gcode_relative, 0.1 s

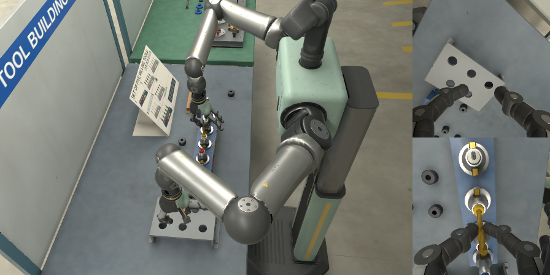R 422 -163 211, -6 0 -100, -100 2 6, 4, tips 0 -12 145, 23 82 143, 0 9 147, -23 83 143. L 452 351 315, 1 0 -100, 85 52 1, 32, tips 0 26 145, 23 -103 129, 0 -24 146, -23 -102 129. Base. Camera 259 891 1346, 9 -65 -75, -99 -9 -5

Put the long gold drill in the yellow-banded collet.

T1 G91 G1 X0.0 Y-0.2 Z-1.8 A0.0 B0.0 C0.0 S0.0
T2 G91 G1 X0.0 Y0.0 Z0.0 A0.0 B0.0 C0.0 S32.3
